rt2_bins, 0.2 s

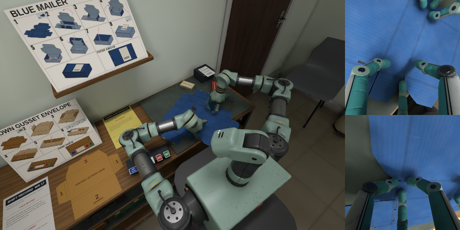R 463 -322 27, -1 24 -97, -5 97 24, 21, tips 0 -18 146, 17 9 147, -16 9 147. L 393 -150 38, 18 -44 -88, -20 -89 41, 56, tips 0 36 146, 31 -18 146, -32 -17 146. Base. Camera -42 234 862, 57 -29 -77, -52 -85 -6

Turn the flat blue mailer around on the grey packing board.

0 128 127 128 128 128 128 213 128 127 129 128 128 128 128 128 128 126 126 128 127 129 128 152 128 128 128 128 128 128 128 128 128 128 128 128
